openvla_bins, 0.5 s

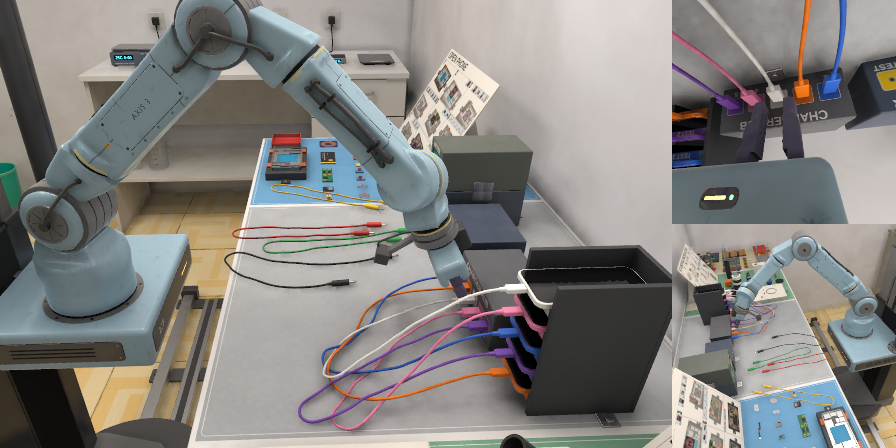R 190 89 809, 43 78 45, -4 -48 88, 19. Base. Camera 532, 0 -87 -48

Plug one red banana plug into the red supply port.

93 85 183 128 128 128 66 128 128 128
